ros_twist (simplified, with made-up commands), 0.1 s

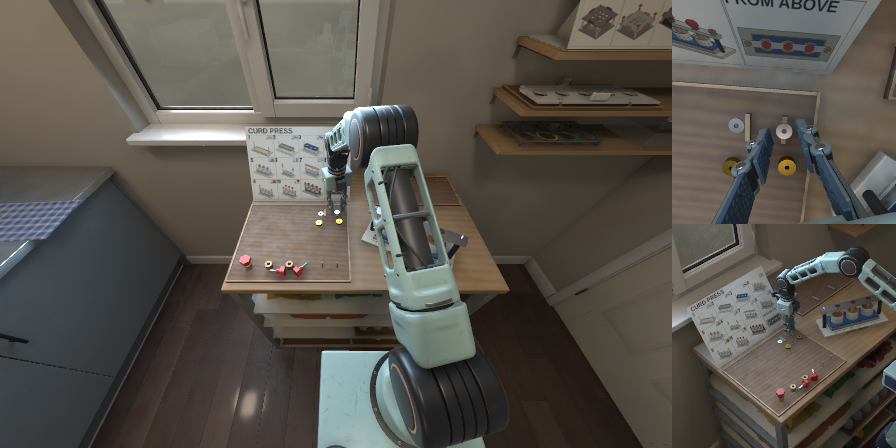R 637 136 924, 1 -1 -100, 34 -94 1, 34. Base. Camera -2 136 1561, 65 0 -76, 1 -100 0

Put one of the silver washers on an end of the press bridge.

twist: {linear: {x: 0.002, y: -0.004, z: -0.028}, angular: {x: 0.00, y: 0.00, z: 0.00}}
gripper: {position: 0.034}
cmd_vel: {linear: {x: 0.000, y: 0.000}, angular: {z: 0.00}}
